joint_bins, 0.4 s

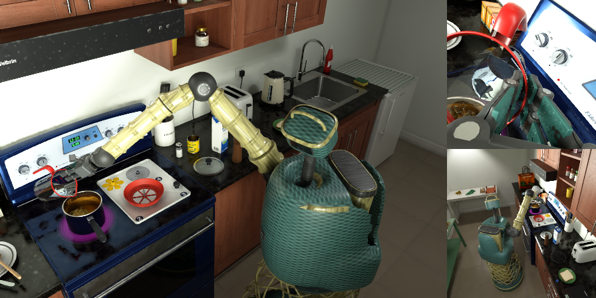R joints 145 12 7 92 -103 -26 93, 978 -350 211, 77 -33 -55, -29 -94 16, 8. Torso joints 562. Base. Camera 585 1014 1224, -17 -81 -57, -98 19 2

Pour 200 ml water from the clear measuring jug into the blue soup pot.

121 146 149 107 210 111 33 0 129 128 128 128
